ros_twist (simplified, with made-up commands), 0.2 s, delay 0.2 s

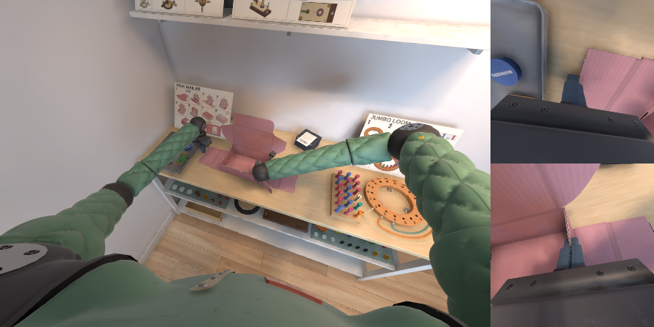R 745 -34 54, 73 -17 -66, -23 -97 0, 2. L 840 377 13, 1 5 -100, -23 -97 -5, 0. Head 8 50. Camera 140 13 799, 63 9 -78, 14 -99 0

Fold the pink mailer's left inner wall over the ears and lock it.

right_twist: {linear: {x: 0.000, y: 0.001, z: 0.000}, angular: {x: 0.00, y: 0.00, z: 0.00}}
right_gripper: {position: 0.000}
left_twist: {linear: {x: -0.005, y: -0.008, z: 0.019}, angular: {x: 0.00, y: 0.00, z: 0.00}}
left_gripper: {position: 0.000}
head: {pan: 0.00, tilt: 0.00}
